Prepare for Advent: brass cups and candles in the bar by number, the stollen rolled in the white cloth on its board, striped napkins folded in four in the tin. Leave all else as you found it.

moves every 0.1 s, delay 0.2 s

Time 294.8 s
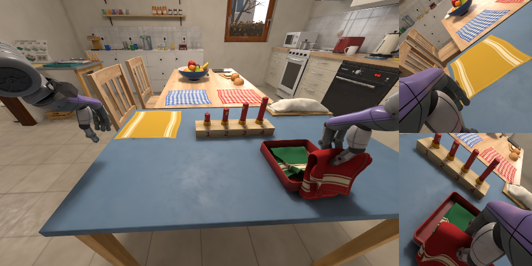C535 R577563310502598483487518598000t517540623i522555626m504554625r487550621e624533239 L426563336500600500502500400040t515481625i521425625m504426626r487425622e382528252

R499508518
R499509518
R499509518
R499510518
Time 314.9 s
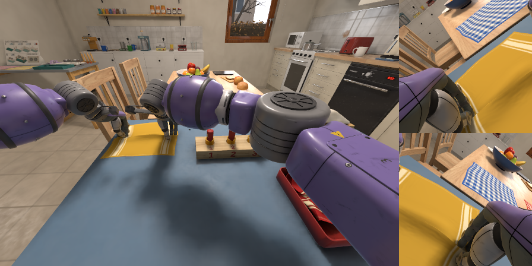C535 R468581361500600501497499600007t515534625i521555626m504556625r487554622e534531297 L424582360500600500503500400000t516453620i521444624m504444623r488444622e394532267

Rt501508499i500494498m500495500r500495500 Lt501493498
Rt501508500m500495500 Lm500502500r500501500
Rt501503499i500496499m500494499
Rt501508497m500497498 Lt501492497i499508498r500501500
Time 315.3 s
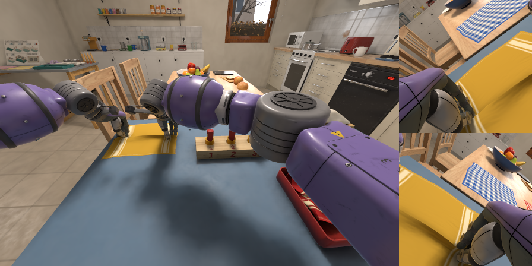C535 R468581361500600501497499600000t514538626i521551625m504553626r487547622e534531297 L424582360500600500503500400000t516453621i522445624m504445623r488446622e394532267

Rt502517494i499491497m501494497 Lm500502500r500501500
Rt503525491i498488495m501493496 Li499508497r500501500
Rt503526490i498487494m501492496 Lt502491496i499509496r500502500
Lt502490496m500502499
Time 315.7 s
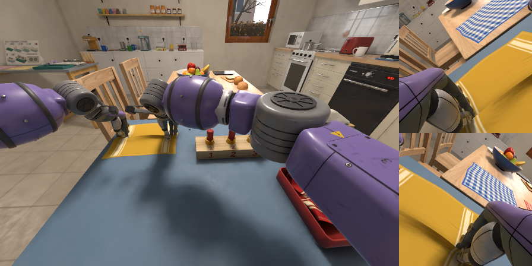C535 R468581361500600501497499600000t514538625i521550626m504552626r487547622e534531297 L424582360500600500503500400000t515453621i521445625m504447623r488447622e394532267

Li499509497
L500502500
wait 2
R500502501 L500499500t502491496
R500500501 L500495500t501500499i500502498m500496501r499494501
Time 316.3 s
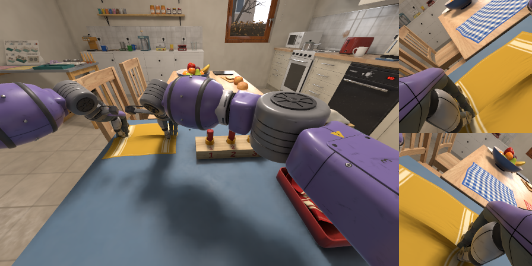C535 R468581362500600501497499600000t514539625i520551626m504552626r487547622e534531297 L424581360500600500503500400000t515453621i521445625m504447623r488448622e393532267

R500497500 L500492501t500517503i500488501m500484502r500486501
R501495500i499486494 L500491501t500527504i500481501m500480502r500476500
R501494500 L500492500t500527503i500480501
R500494500 L500494499m500489500
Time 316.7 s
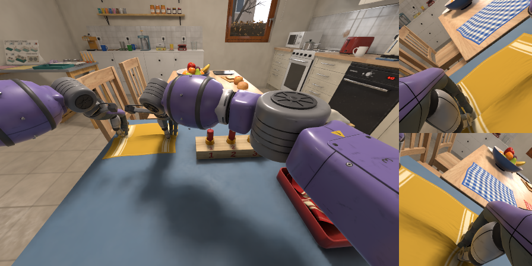C535 R468580361500600501497499600000t514539625i520551626m505551626r487547622e534530297 L424579360500600500503500400017t515466624i521435626m504433625r487435623e394531267

R499493500 L500495499r500495499
R499493500 L500497499
R500494500 L500498499
R500496500
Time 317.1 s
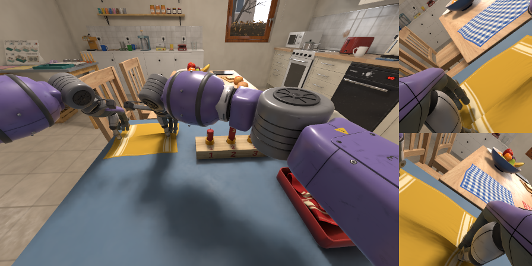C535 R468577361500600501497499600000t513539625i518551626m504551626r487547622e534529297 L424577360500600500503500400045t515483624i521423625m504423625r487422622e393530267

R500497500 L500500499
R500497500
hold
hold
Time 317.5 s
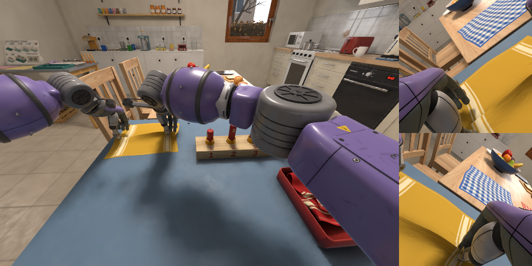C535 R468576361500600501497499600000t513539625i518551626m504551626r487547622e534528297 L424577360500600500503500400045t515483624i521423625m504422625r487422621e393530266

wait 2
R500502500 L500502499501500500500t500497500i500501500r500503500
R500503500 L500505498t500492499i500504500m500502500
R500504500 L500507498501500500500t500498500i500502500r500502500
R500504500 L500508499t500495500i500503500r500501500
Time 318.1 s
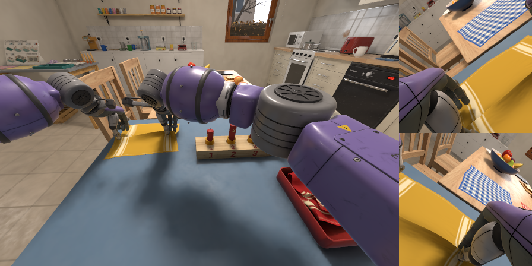C535 R468576361500600501498499600000t513539625i518551626m504551626r487547622e534528297 L424577359500600501503501400044t515482624i521423625m504423625r487423621e393531266

R500504500 L500508500t500503500i500501500m500502500
R500504500 L500508500
R500503500 L500506500i500499500
R500502500 L500505500
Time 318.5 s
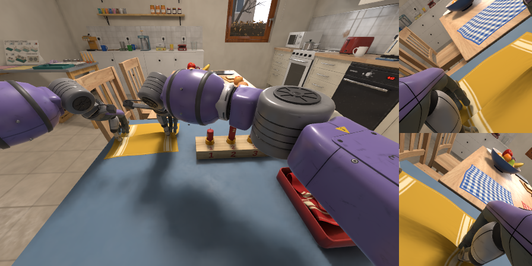C535 R468578361500600501497499600000t513539625i518551626m504551626r487547622e534529297 L424580359500600501503501400038t515479624i521426625m504425625r487425621e392532266

hold
hold
Lt500496501i500506500m500505500r500505500
Lt500490500i500511500m500511500r500511500
Lt500496500i500503500m500501500r500506500
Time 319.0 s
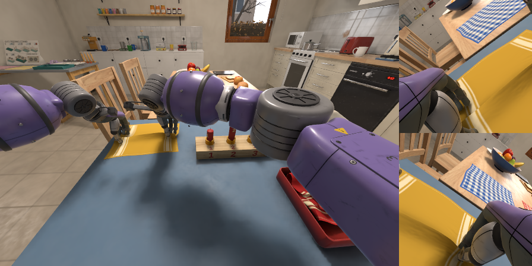C535 R468578361500600501497499600000t513539625i518551626m504551626r487547622e534529297 L424581359500600501503501400039t515480624i521426625m504426625r487425621e392532266

Lt501486497i500506498m500503499r500506500
Lt502480495i500510497m501505498r500505500
Lt502480494
Lt501488496
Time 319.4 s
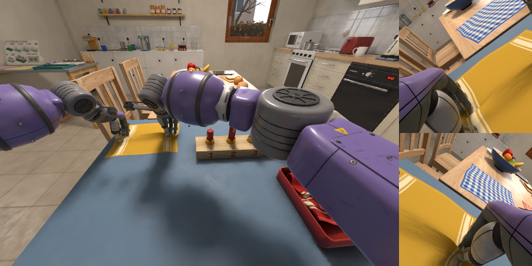C535 R468578361500600501498499600000t513539625i518551626m504551626r487547622e534529297 L424581359500600501503501400022t515471623i521434624m504432625r487434622e392533266

Lt500494498i500504499m500504500r500502500
Lr500502500
Lt500495499i499505499m500503500r500503500
Lm500503500
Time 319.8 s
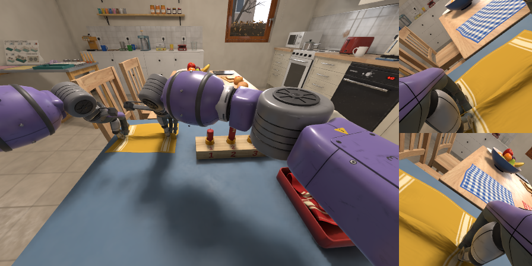C535 R468578361500600501497499600000t513539625i518551626m504551626r487547622e534529297 L424582359500600502503502400002t517457620i521442623m505438623r487438622e392533266

Lt500496500r500502500
Li500505499m500503500r500502500
Lt500496499i500506499r500502500
Lt500495498m500503499r500503500
Lt500494498i500507498m500504499
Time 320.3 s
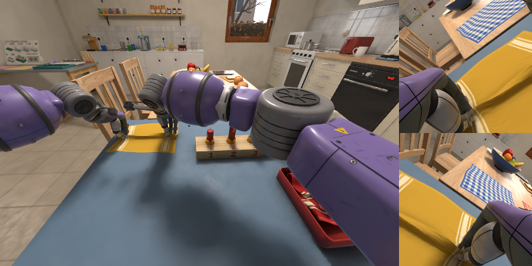C535 R468578361500600501497499600000t513539625i518551626m504551626r487547622e534529297 L424582359500600502502502400000t517457621i521442624m504441624r487442622e392533266

Lr500502500
hold
R500498501 L500499499i500507498r500501500
R500493500 L500495499
R500486500 L500487499t499493498
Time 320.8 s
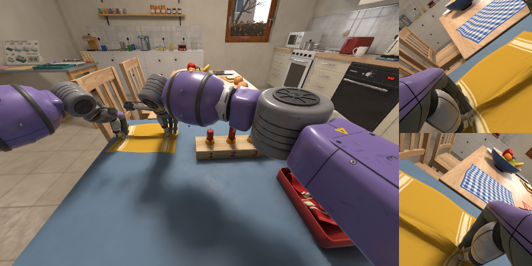C535 R468578361500600501497499600000t513539625i518551626m504551626r487547622e534529297 L424581359500600502503502400000t517457621i521442624m504443624r487445622e392533266

R501480499 L500479499i499508497m500502499r500501500
R501474499 L500472498e500486499
R500468499 L500467498t500492497m500503499r500501500
R500464498 L500462497
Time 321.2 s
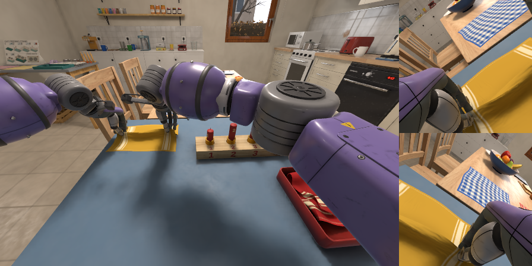C535 R468571361500600501497499600000t513539625i518551626m504551626r487547622e534525297 L424574358500600502503502400000t517456622i521442625m504444624r487446622e392529265

R500462496 L501460495i500509497m500502500
R501465490 L501464490
R502468482 L502468482r500501500
R503476474 L502477473m500502499
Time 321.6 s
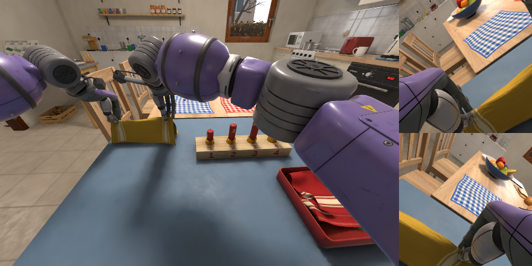C535 R468556359500600501497499600000t513539625i518551626m504551626r487547622e534518295 L424559356500600502503502400000t517456622i521442625m504445624r487446622e392524264

R503485467499500500500 L503485466499500500500i499509497e486493480
R503493463498500500500 L503494463498500500500e485497478
R504498462 L504497462e486500476
R504500461498500500500 L504499461498500500500t500491497e486503477
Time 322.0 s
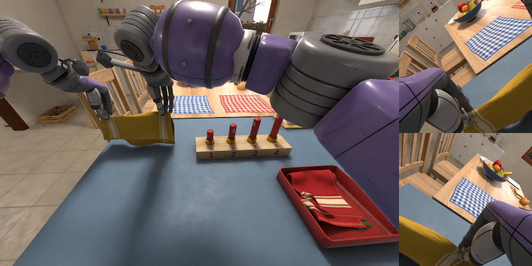C535 R469549347500600500497500600000t513539625i518551626m504551626r487547622e541512295 L425552344500600501503501400000t517457622i521443625m504445624r487447622e387522257

R504499461 L503499462e488501477
R504499461 L504499461
R505500462498500499500 L505500461498500500500i500510496m500503499r500501500
R508500464 L509500464
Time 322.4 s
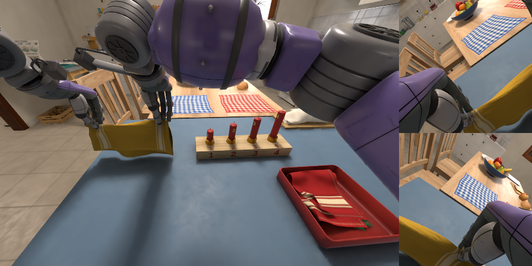C535 R471548330499600499497501600000t513539625i518551626m504551626r487547622e547510295 L427551327500600500503500400000t517456622i521442625m504445624r487447622e381522246

R513500465 L514500466498500499500
R521500470498500500500 L521500470t500491496
R529500476 L529500476498500500500
R534500485 L535500485e507489515
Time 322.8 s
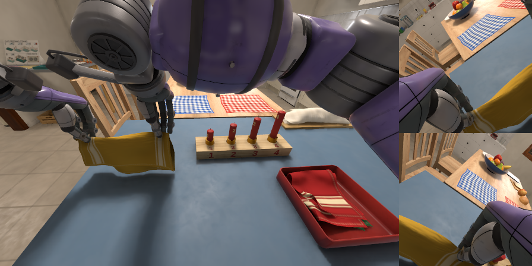C535 R477548316500600498497502600000t513539625i518551626m504551626r487547622e553509294 L433551313500600498503498400000t517456622i522442625m504445624r487448622e379523241

R538500491 L538500492
R538500496498500500500 L538500496499500500500
R539500498 L539500498
R539501499 L539500499499500500500
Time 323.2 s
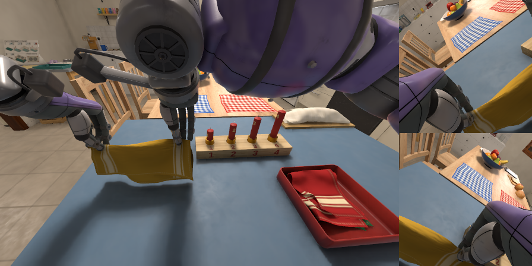C535 R491545316500600496498504600000t513539625i518551626m504551626r487547622e566507297 L447548313500600497503497400000t517456622i522443625m504445624r487448622e382515254

R539501499 L539500499
R538500499499500499500 L539500499499500499500
R539500499 L539501499e527485527
R539500498 L539501498499500500500e528485526
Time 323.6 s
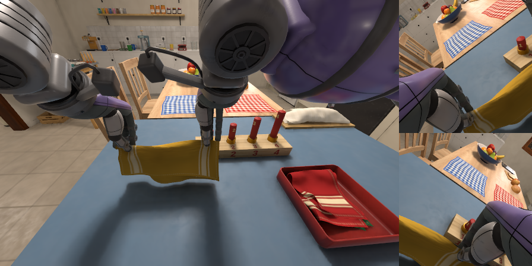C535 R507548311500600495498505600000t513539625i518551626m504551626r487547622e583513287 L463551308500600496503496400000t517456622i522443625m504445624r487448622e392514262

R539501498499500500500 L538500498
R538501499 L538501499
R537500499 L537500499
R533500499499500499500 L533500499
